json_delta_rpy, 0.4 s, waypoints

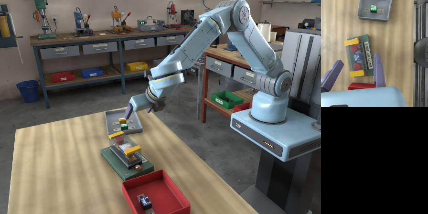R 657 1 1033, 11 -60 -79, -99 -16 -1, 72. Base. Camera 945 729 1399, -38 -82 -42, -90 43 -2

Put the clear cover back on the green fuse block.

{"arm": {"position": {"x": -2.9, "y": -0.3, "z": 2.0}, "rotation": {"roll": 0.0, "pitch": 0.1, "yaw": -0.1}}, "base": {"forward": 0.0, "left": 0.1, "turn_left": 0.0}}
